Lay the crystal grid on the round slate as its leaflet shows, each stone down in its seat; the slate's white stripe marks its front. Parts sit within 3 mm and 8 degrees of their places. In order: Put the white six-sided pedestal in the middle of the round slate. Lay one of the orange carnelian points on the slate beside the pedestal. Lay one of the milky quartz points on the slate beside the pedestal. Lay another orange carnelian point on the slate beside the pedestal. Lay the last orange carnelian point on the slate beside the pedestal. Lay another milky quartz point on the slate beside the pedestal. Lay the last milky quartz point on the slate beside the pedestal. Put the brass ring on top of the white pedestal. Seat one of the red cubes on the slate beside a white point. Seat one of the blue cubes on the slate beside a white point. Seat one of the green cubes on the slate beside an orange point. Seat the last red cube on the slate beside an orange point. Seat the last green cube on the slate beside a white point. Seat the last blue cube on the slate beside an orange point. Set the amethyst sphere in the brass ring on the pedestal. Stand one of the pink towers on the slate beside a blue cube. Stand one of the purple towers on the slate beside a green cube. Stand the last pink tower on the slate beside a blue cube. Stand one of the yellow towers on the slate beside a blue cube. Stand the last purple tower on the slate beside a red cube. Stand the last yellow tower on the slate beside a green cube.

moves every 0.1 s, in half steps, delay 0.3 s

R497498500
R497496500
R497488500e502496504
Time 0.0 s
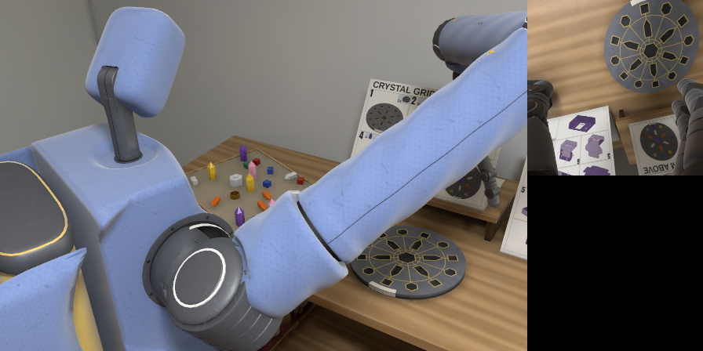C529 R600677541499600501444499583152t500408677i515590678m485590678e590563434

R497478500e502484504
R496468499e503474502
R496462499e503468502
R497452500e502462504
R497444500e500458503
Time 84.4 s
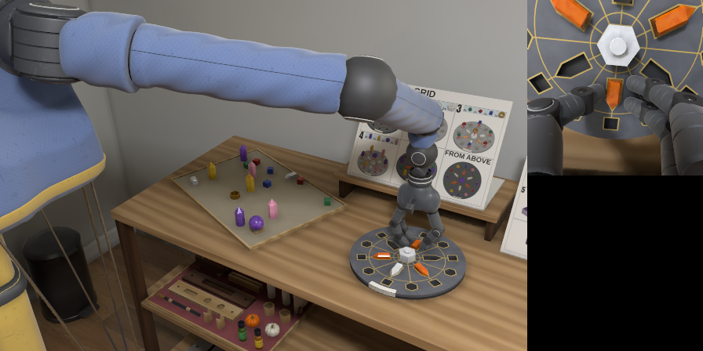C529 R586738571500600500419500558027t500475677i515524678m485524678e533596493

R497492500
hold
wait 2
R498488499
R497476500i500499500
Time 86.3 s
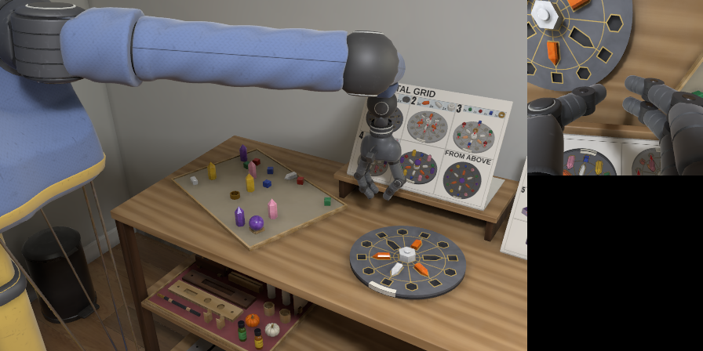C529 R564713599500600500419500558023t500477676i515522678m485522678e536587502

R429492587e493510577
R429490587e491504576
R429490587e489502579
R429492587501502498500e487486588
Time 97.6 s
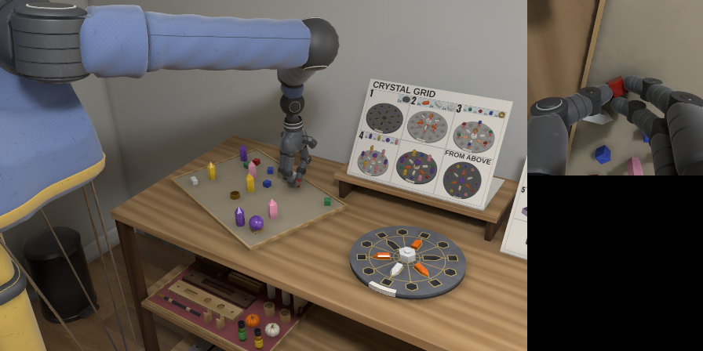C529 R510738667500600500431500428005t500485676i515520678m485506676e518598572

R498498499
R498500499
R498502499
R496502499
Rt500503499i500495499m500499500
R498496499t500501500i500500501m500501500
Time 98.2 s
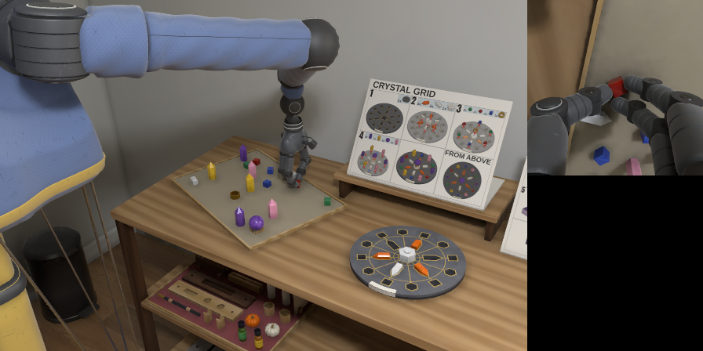C529 R510738666499600500431499428005t500485676i515520678m485506676e518598572

R498496499t500499500i500502500m500502500
Rt500497500i500503500m500504500
Rt500496499i500504499m500505500
Rt500492500i500508500m500513501
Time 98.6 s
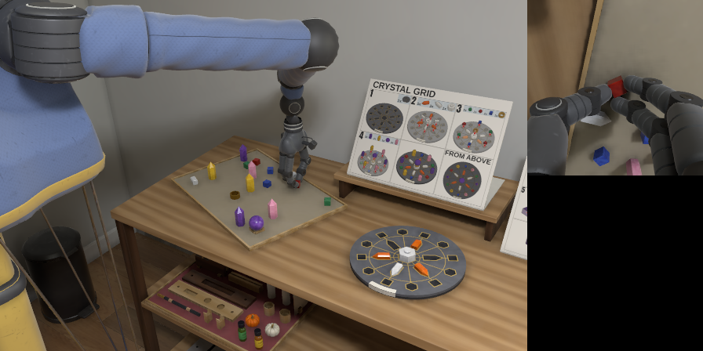C529 R510738666500600500431499428006t500484676i515520678m485505676e518598572

Ri500505500m500514502
Ri500501500m500512502
Ri500497500
R497496500
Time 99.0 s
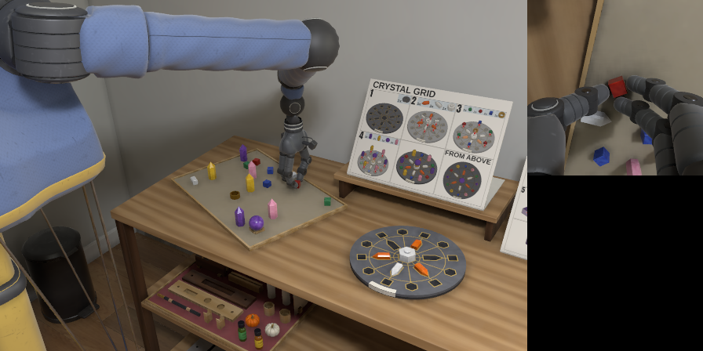C529 R510738666499600500431499428016t500480676i515525678m485511676e518599572

Rm500502500
hold
hold
R496488499
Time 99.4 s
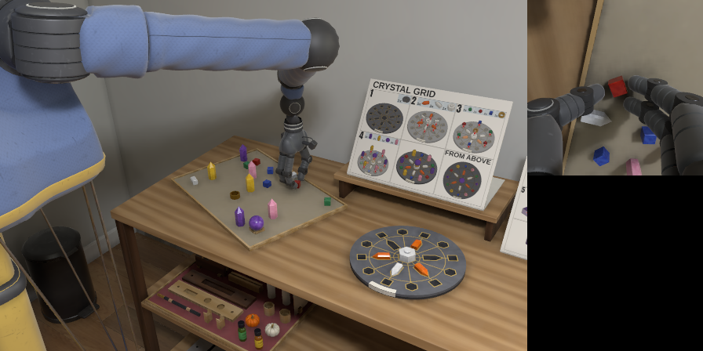C529 R510738666499600500431499428026t500475676i515525678m485523678e518598572

R496478499
R496466502501506498500
R495460506501516498500t500498500i500502500m500502500
R492466514500534500500
R488478516500552500500t500498500
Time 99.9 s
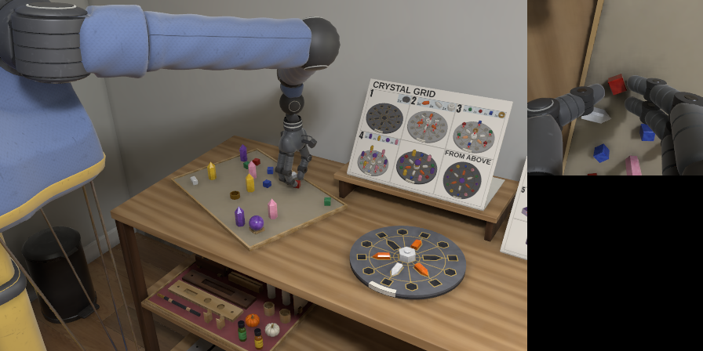C529 R510737666499600500431499428027t500475676i515524678m485524678e519597572

R487488518498564499500
R489490519500570497500
R488492516501570498500
R489494514501572498500e490524507
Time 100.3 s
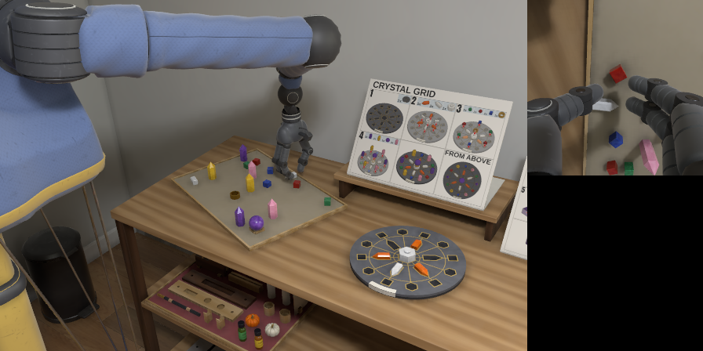C529 R509730668500600500419500441030t500473676i515526678m485525678e519597571

R489496514500572500500e487524515
R488498516500572500500e484526518
R490500517500568500500
R490504517501560498500
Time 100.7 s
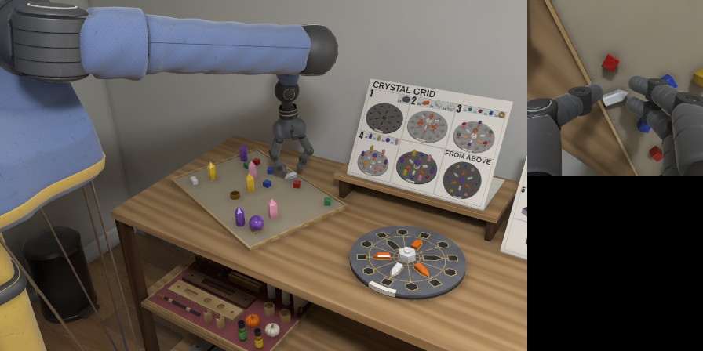C529 R507729672501600500400501495031t500473676i515526678m485526678e518602572

R489510514500550497500
R490512513500538500500
R493514510500520500500
R494514505
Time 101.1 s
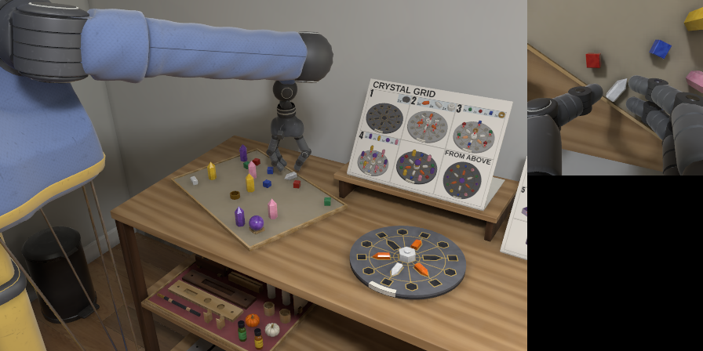C529 R505730676500600500410500543031t500473676i515526678m485526678e515607574

hold
R497500500
hold
hold
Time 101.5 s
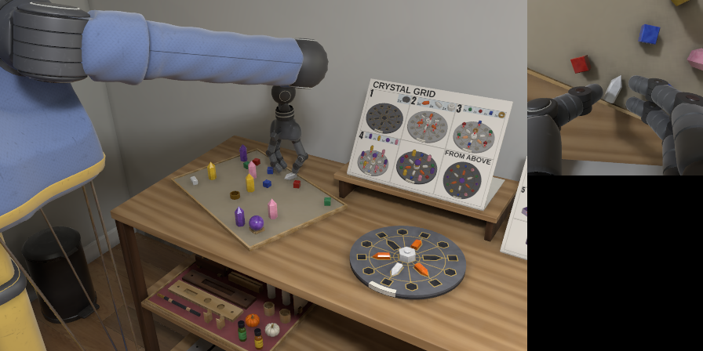C529 R505733678500600499419500559031t500473676i515526678m485526678e512611577

hold
R497500500
R497504500
R496506499
R496508499
R498508499
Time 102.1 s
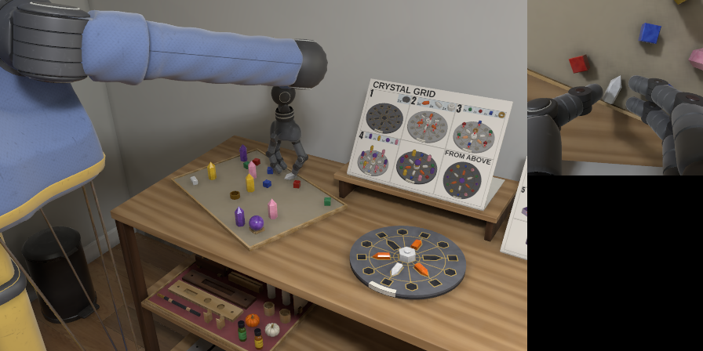C529 R505734678500600500419500559031t500473676i515526678m485526678e512611577

R498508499
R498508499501500498500
R496510499
R497508500
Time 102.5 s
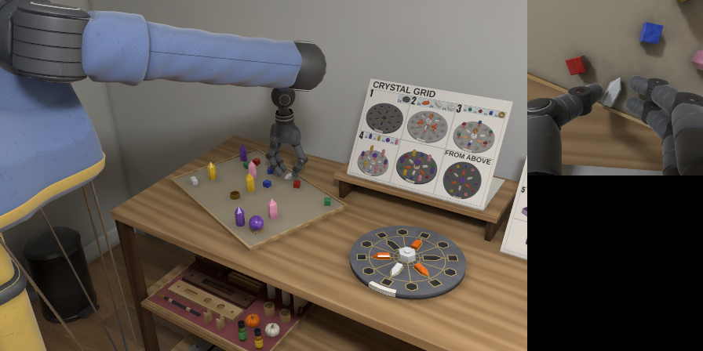C529 R504736678500600500419500559031t500473676i515526678m485526678e512612577

R497508500
R498506499
R497504498
R497500500
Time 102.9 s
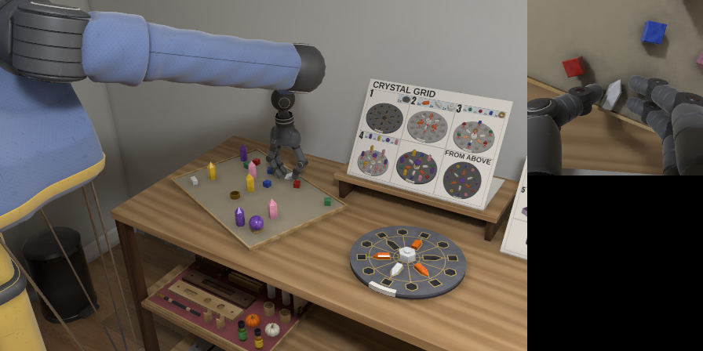C529 R504738678501600500419501559031t500473676i515526678m485526678e511614577

R497502500
R497502500
R498496499
hold
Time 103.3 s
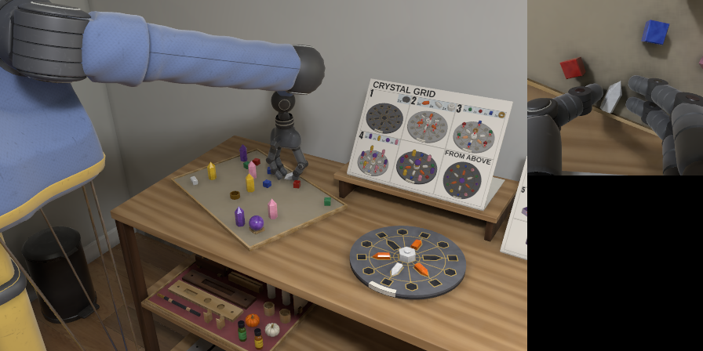C529 R504740678501600500419500558031t500473676i515526678m485526678e511614577

hold
hold
hold
hold
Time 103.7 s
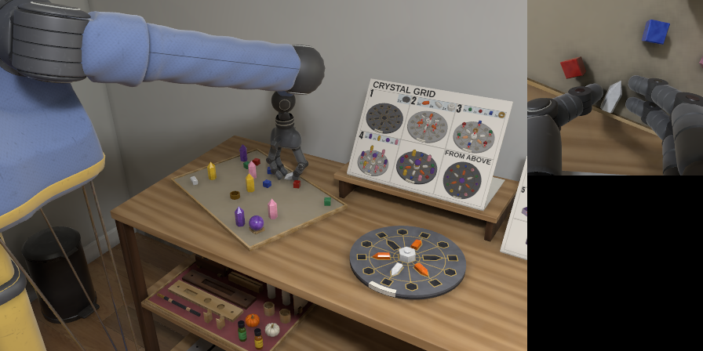C529 R504740678501600500419500559031t500473676i515526678m485526678e511614577

hold
R497494500t500504500i500496500m500497500
Ri500495500m500496500
Rt500504500i500495500m500496500
Rt500504500i500495500m500496500
Rt500504500i500495500m500496500
Rt500504500i500495500m500496500
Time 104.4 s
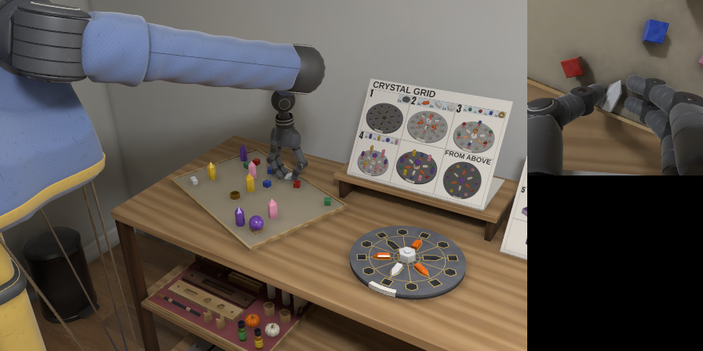C529 R504739678501600500419501559026t500475676i515523678m485524678e511614577

Rt500504500i500495500m500496500
Rt500504500i500495500m500496500
Rt500504500i500495500m500496500
Rt500501500i500499500m500499500
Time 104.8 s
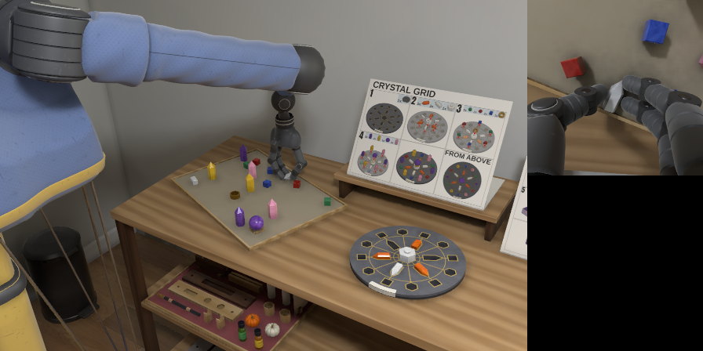C529 R504739678501600500419501559015t500480676i515517678m485519678e511614577

Rt500504498i500497498m500498499
Rt500507497i500495497m500495498
Rt500509496i500493497m500494497
Rt500508497
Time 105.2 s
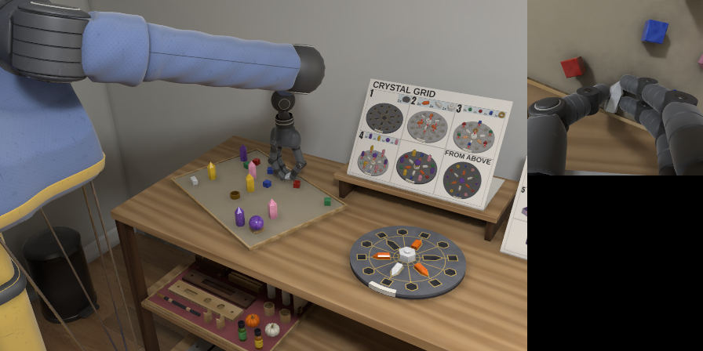C529 R504739678501600500419500559012t500482677i515515679m485517678e511614577

Rm500493498
hold
hold
R497488498
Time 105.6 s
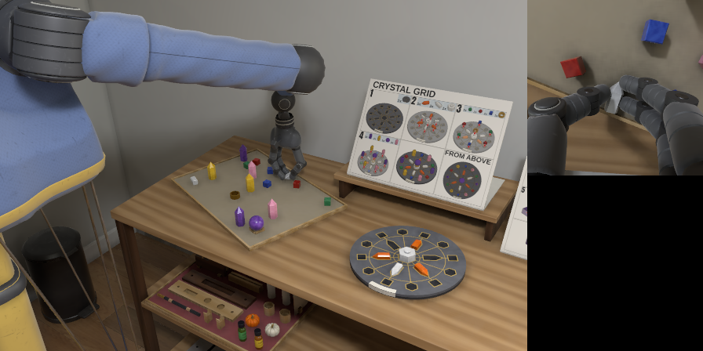C529 R504739678501600500419500559010t500483676i515514678m485517678e511614577

R498476496
R503456490
R508440479500502500500
R520426460500508500500e537450460
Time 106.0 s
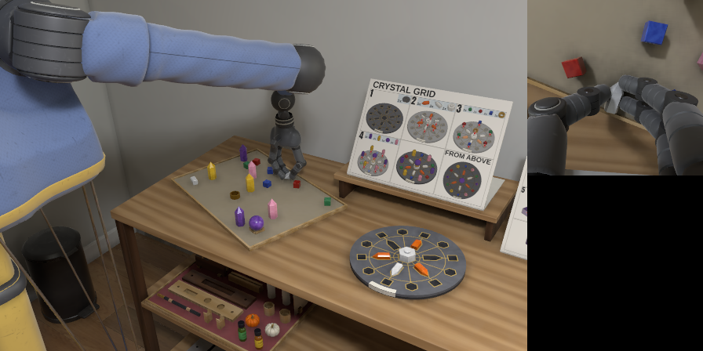C529 R504738678501600500419501559009t500483676i515513677m485517678e511614577

R530420443499514502500e546428447
R538420429499524502500e548418441
R541428421499532502500e545428432
R541438421499538502500e539434434
